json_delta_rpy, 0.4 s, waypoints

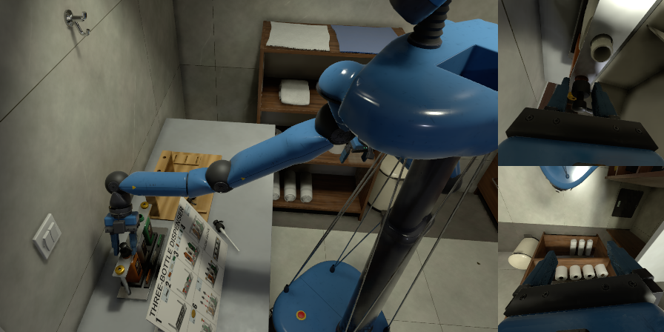R 251 -231 959, 24 -2 -97, 45 89 9, 94. L 404 740 992, -38 27 -88, -58 -82 0, 43. Base. Camera -352 888 1979, 56 -49 -67, -64 -77 2

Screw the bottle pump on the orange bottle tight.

{"right": {"position": {"x": -0.3, "y": 0.2, "z": 0.1}}, "left": {"position": {"x": -1.4, "y": 1.8, "z": 4.0}, "rotation": {"roll": -12.9, "pitch": -17.6, "yaw": 19.0}}}
